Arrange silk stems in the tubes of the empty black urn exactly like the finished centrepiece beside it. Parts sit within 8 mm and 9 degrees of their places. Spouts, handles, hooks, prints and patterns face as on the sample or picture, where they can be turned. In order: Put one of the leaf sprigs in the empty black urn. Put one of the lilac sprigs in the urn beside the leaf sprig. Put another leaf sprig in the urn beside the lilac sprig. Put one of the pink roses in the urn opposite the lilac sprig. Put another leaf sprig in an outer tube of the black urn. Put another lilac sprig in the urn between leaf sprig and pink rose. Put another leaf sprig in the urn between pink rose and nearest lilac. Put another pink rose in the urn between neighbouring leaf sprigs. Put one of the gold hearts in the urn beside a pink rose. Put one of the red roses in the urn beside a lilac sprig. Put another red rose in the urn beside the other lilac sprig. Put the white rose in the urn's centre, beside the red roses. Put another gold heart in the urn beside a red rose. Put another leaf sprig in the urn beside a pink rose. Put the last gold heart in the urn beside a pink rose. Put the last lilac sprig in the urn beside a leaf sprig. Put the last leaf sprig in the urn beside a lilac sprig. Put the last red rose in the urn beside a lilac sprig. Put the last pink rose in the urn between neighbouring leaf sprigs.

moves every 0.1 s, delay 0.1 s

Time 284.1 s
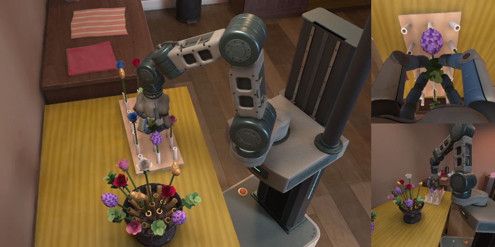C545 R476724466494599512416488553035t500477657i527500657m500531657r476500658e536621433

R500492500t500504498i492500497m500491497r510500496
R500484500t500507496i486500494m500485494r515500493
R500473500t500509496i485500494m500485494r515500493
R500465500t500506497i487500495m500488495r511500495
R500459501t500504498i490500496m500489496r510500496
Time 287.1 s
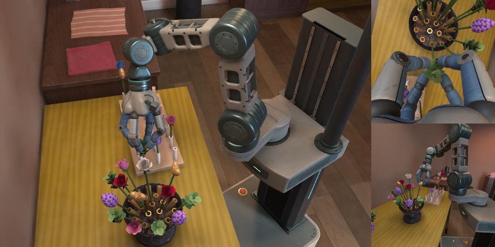C545 R473703424501590456405515528031t500479656i525500657m500529657r478500657e532621438

R502514492i491501496m499489495r511501495
R502514493499500500500i491501496m499489495r510502495
R502512495i491501496m499489495r510502495
R501509497499500500500i491501496m499489496r510502496
R500505499499500500500i491501496m499489496r510502496
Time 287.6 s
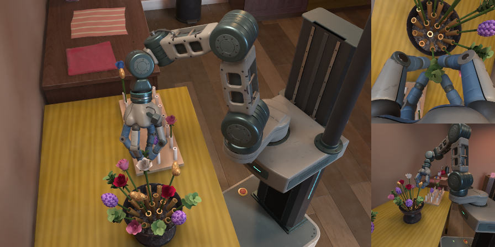C545 R474710420502589455405516528031t500479656i525500657m500529657r478500657e531622438

Ri491501496m499489496r511502496
R500501499t500503499i490502496m498487495r512502495
Rt500504498i488502495m498486494r513502494
Rt500505498i487502494m498484494r514502493
Rt500504499i491501496m499490496r510501496
R500500500t500501500i498500499m500498499r502500499
Rt500498500i502500500m500502500r498500500
R500499501t500496500i504500500m500503500r496500500
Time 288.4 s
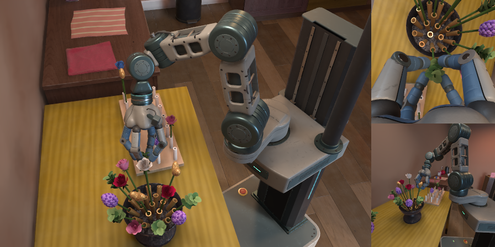C545 R474710420502589454405516528033t500479656i526500657m500531657r477500657e531622438

R500496502t500491500i507500500m500506500r491500500
R499491505t500482501i515500500m500515500r482500500
R499485509t500485501i511500501m500511500r486500500
R497480516501500500500m500503500
R494477525502501500500
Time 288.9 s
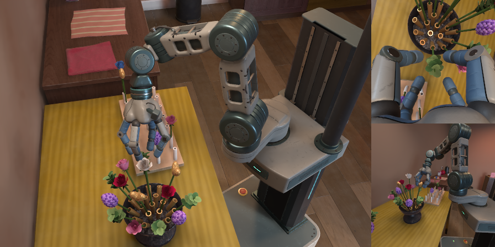C545 R473704424501589455405515528063t500461657i539500657m500543657r460500657e532621439

R490477535506502499500t500499500i501500500
R487478542509502499500
R485480545511502499500
R484484547512503500500
R483487548513504500500
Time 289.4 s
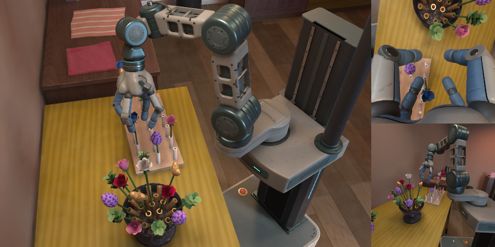C545 R467694446500595470407511534062t500460657i540500657m500540657r460500657e527621446

R483491548513504499500
R482495548513503499500e489507503
R483498546513503499500e491510496
R488500534511503500500e494512492
R492500525508502500500
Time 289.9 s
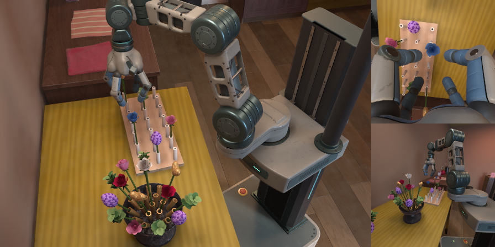C545 R459692470501600490409505541061t500460657i540500657m500540657r460500657e521625448

R493500522507502500500
R492500522507502499500
R491501520507502499500
R493502518506501499500
R494503519507501499500
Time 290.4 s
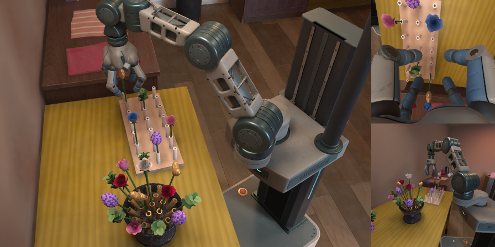C545 R455692481503600500410502544061t500460657i540500657m500540657r460500657e516640449

R494504522507501499500
R493505522506502499500
R491506530508502499500
R488509541511503499500
R486511547512503498500e470529531
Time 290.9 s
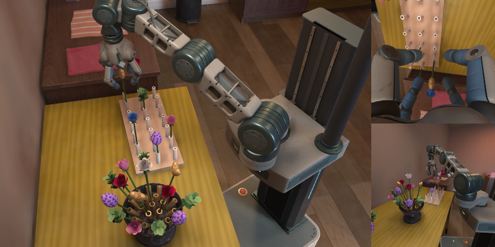C545 R451695497505599515412497547061t500460657i540500657m500540657r460500657e506657459

R486511545510502498500e473518531
R490511536506501499500e480511526
R494513526503501500500e489509520
R497509513e496505511
hold
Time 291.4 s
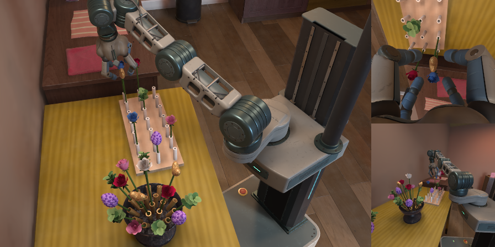C545 R446701514507597525413494549061t500460657i540500657m500540657r460500657e497663472

R500500500
hold
hold
R501510503500499500500t500504500i495500500m500496500r504500500
R501519505e500511505
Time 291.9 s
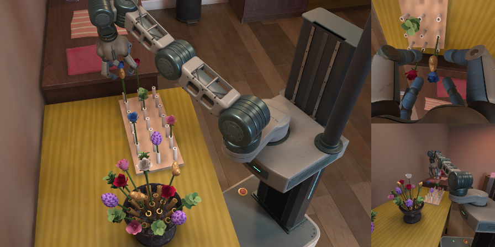C545 R447702514507597525413494549060t500461657i539500657m500539657r460500657e497664472

R501520506t500504500r504500500e499509506
R501515504t500504500i495500500m500496500r504500500e498506506
R501509502t500504500i495500500r504500500
R500505501t500504500m500496500r504500500
Rt500504500i495500500m500496500r504500500
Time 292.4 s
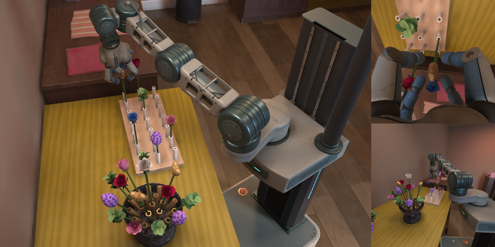C545 R447709516507597525413494548047t500467657i532500657m500534657r467500657e496668475

Rt500504500i495500500r504500500
Rt500504500m500496500r504500500
Rt500504500i495500500r504500500
Rt500504500i495500500m500496500r504500500
Rt500504500r504500500
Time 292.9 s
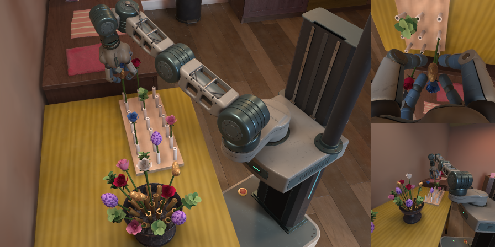C545 R447709516507597525413494548036t500474657i525500657m500528657r472500657e496668475

Rt500504500i495500500m500496500r504500500
Rt500504500i495500500r504500500
Rt500504500i495500500m500496500r504500500
R500499500t500505500i495500500r504500500
R500492500t500505500i498500500m500496501r505500500
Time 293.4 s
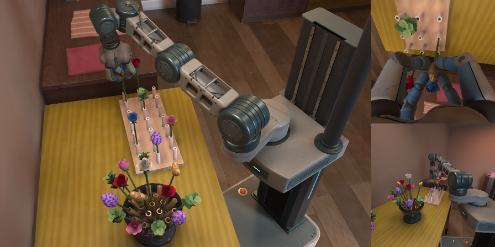C545 R447709516507597525413494548025t500480657i519500658m500524657r477500658e496668475

R500484500t500505500i500500499m500496501r499500500
R500473500t500502499i495500498m500497499r504500498
R501466500t500505497i488500495m500491495r510500495
R501463498500499501500t500508495i483500492m500486492r516500492
R503463494500499502500t500509495i484500492r516500493
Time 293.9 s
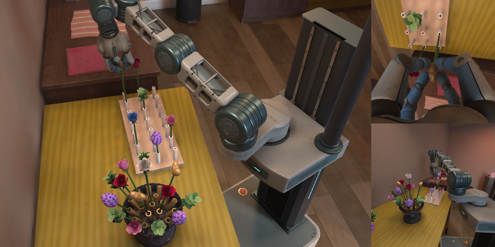C545 R447695516506597525413493548020t500483657i517500657m500522657r479500657e497656473

R508465483499498505500r515500493
R514469471498496509500t500508496
R520475462498493512500
R521480458497489513500
R517484456497486511500
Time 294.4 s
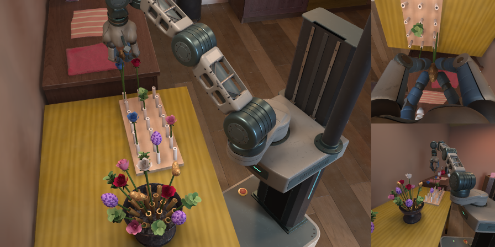C545 R454681500488597522410480539020t500483657i517500657m500522657r479500657e514643461

R512485454498484508500
R507485452499483505500
R505484452499481503500
R504484454499481502500e522483477
R505485456500481502500e522484478
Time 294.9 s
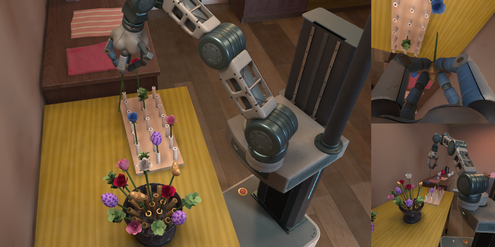C545 R457672476472595514405471510020t500483657i517500657m500522657r479500657e529636448

R508485459501481502500e522485480
R509485462501481502500e521485482
R509485464501481502500e521485482
R511486465501482502500e522486483
R512486466502482503500
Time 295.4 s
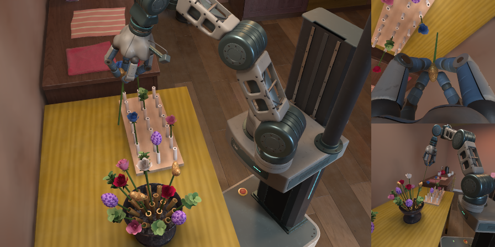C545 R462664455465594506408467477020t500483657i517500657m500522657r479500657e540629439

R512486468502482503500
R512488470502481503500m500486493r514500494e521492486
R512490470503481503500e523492487
R514490470503482504500e523494490
R514490472503482504500e520496492
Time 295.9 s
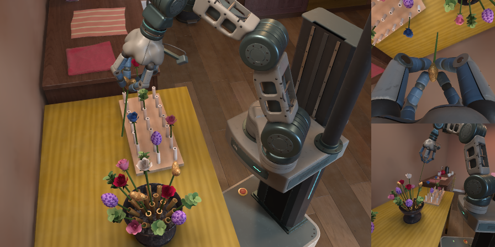C545 R468657439458591498424464446020t500483657i517500657m500522657r479500657e552624432

R513492473503482504500e521497494
R513494473503482504500e521499496
R514495473504482504500
R512496473504482503500
R509500474504482501500
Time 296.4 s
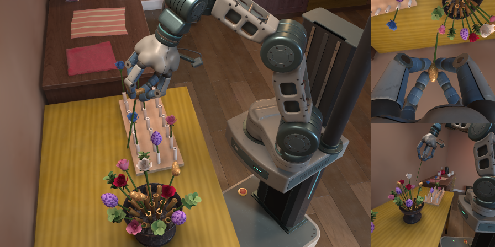C545 R475654424454588489448464423020t500483657i517500657m500522657r479500657e561624430

R505504474504482500500e503498495
R502509477504482499500e497498494
R499513480504482497500e488498493
R492518484503482494500e474498493
R488521487502483492500e463497496
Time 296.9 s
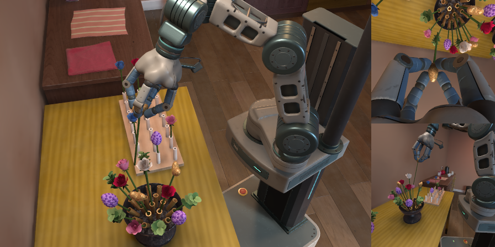C545 R475659412463591482475471407020t500483657i517500657m500522657r479500657e556623427

R484524490502484490500e453499501
R481527491501486488500e452500506
R480532493500488487500e454499510
R482534494499490488500e460502510
R489530494499493492500e478505503
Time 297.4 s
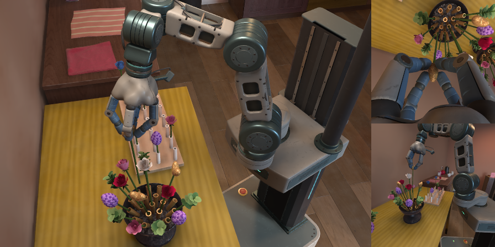C545 R467674408487597477493476403020t500483657i517500657m500522657r479500657e534623430

R496522495500496496500e496504496
R500511497
R500503500
hold
hold
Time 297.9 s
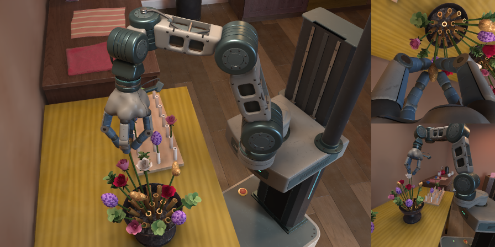C545 R466680407491597477496476403020t500483657i517500657m500522657r479500657e532624429

hold
R500500500
hold
R501500501498501499500
R502501502497502499500
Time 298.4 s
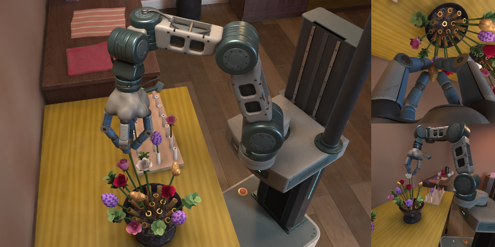C545 R466680406491597476495476403020t500483657i517500657m500522657r479500657e533624429

R502503502497502499500
R503504500498502499500e507497500
R502507499
R501511499t500507496i485501492m501485492
R503514498
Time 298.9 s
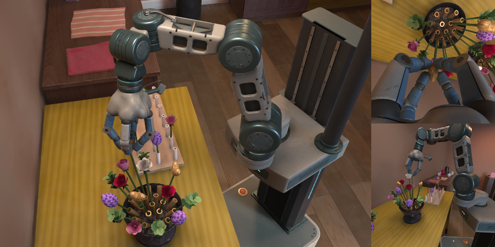C545 R467684407492596473492473404020t500483656i517500657m500521657r479500657e535623429

R504516497
R502516498500500500500
R501515499
R500512500499500500500
R500508501499500499500
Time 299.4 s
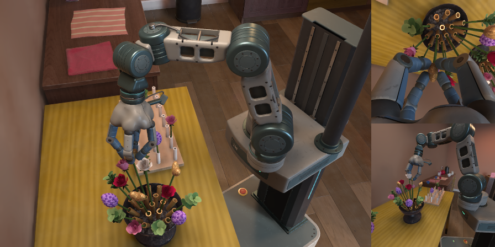C545 R468691406493596472492472404020t500483656i517500657m500521656r479500657e539624427

R500504501
hold
hold
hold
hold
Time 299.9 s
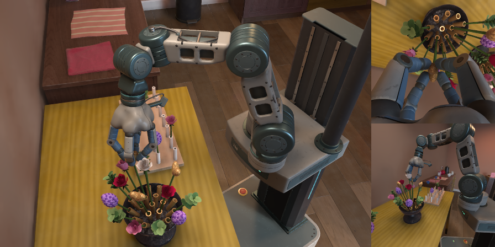C545 R468693406493596472492471405021t500482656i518500657m500522656r479500657e539624427

Rt500504498i492500496m500493496r507500497
R500500500t500501500i501500500m500501500r501500500
Rt500498500i502500500m500502500r498500500
Rt500496500i504500500m500504500r496500500
Rt500488500i513500500m500510500r489500500
Rt500487501i513500500m500511501r488500500
Rt500491501i509500500m500506501r494500500
Rm500501500
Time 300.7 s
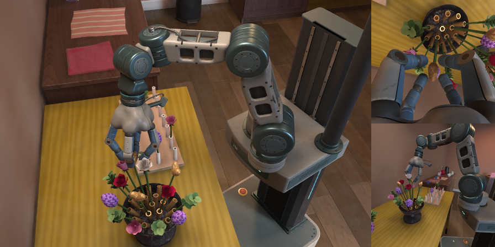C545 R468693406493596472492471405044t500470657i530500657m500532657r468500657e539624427

Rm500499500
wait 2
R500499500t500491500i509500500m500508500r492500500
hold
R500498501i507500500
R500497501t500498500
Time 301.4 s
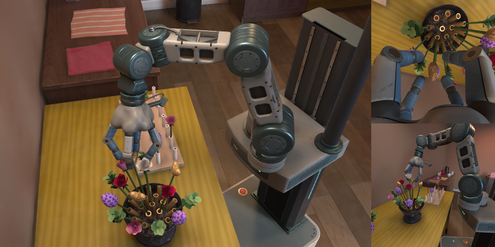C545 R468692406493596472492471405059t500460658i539500658m500539657r462500657e539624427

R500491502
R501485505
R503480510500502500500
R505477516500504499500
R508481522501509497500
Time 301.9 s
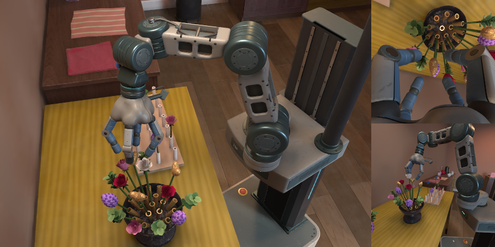C545 R469685409493596472490472405062t500459658i541500658m500540657r460500657e538623429

R510489528503513495500
R511496529503515494500
R511501529503517495500
R510506529504517495500
R510508528504517495500
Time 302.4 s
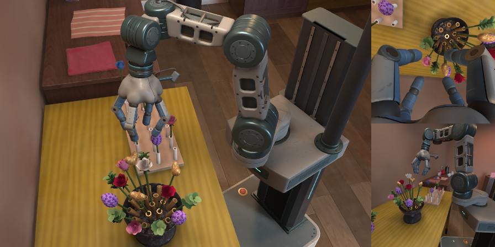C545 R474681423493597479464478409062t500459658i541500658m500540657r460500657e541621431

R508510527504517494500
R507512527505517494500
R506515525506517495500
R506517523506517496500
R504519521506517496500
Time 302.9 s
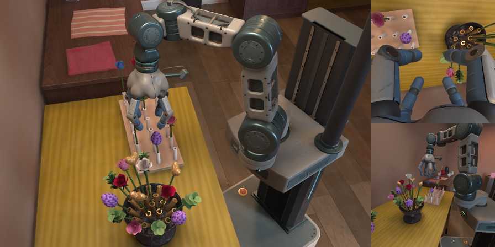C545 R478688437498599487437489424062t500459658i541500658m500540657r460500657e546621429

R502521519507517495500e503500494
R501523515507517495500
R500525513508517496500
R499527511508516496500
R499527510508516495500
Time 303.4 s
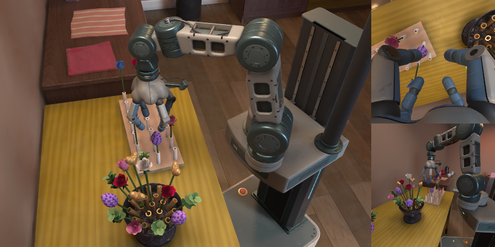C545 R479700446504600497416502446062t500459658i541500658m500540657r460500657e544622428

R497529509508515495500
R498530508508514496500
R499529507506510498500
R500525505504506499500
R500515503
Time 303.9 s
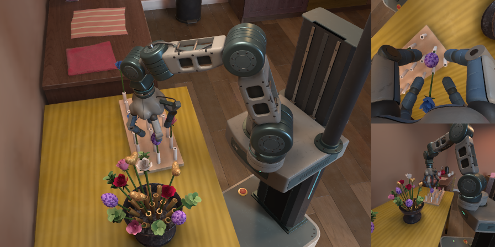C545 R479715451512599507406513468062t500459658i541500658m500540657r460500657e535626428

hold
R500500500
hold
hold
R500510501t500505500i495500500m500495500r505500500
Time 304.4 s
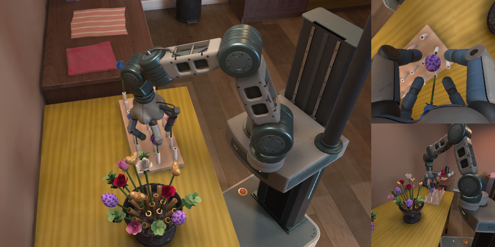C545 R479718452512599508406514469062t500459658i541500658m500540657r460500657e535626428

R501519502
R502520502t500505500i495500500m500495500
R502515501t500505500i495500500m500495500r504500500
R502509500t500505500i495500500m500495500r504500500
R501505500t500505500i495500500m500495500r504500500
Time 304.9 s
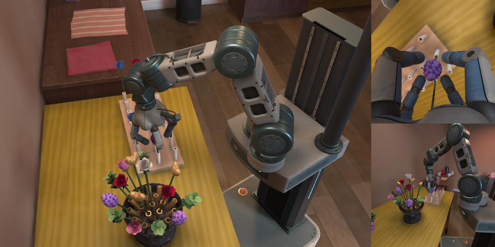C545 R480726452512599508406514469046t500468658i533500658m500533657r466500657e533627429

Rt500505500i495500500m500495500r504500500
Rt500505500i495500500m500495500r504500500
Rt500505500i495500500m500495500r504500500
Rt500505500i495500500m500495500r504500500
Rt500505500i495500500m500495500r504500500
